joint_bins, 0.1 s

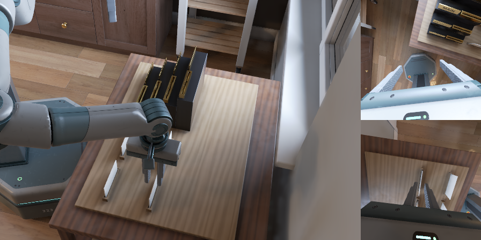R joints 27 90 -41 100 -92 76 -55, 430 -643 105, 0 0 -100, -91 42 0, 24. L joints 110 6 -95 122 -74 77 -66, 375 -65 276, 0 0 -100, 0 -100 0, 128. Torso joints 659. Camera 342 -1225 1047, 16 63 -76, 98 -19 5

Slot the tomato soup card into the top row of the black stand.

127 126 127 127 126 126 129 47 128 128 128 128 128 128 128 255 128
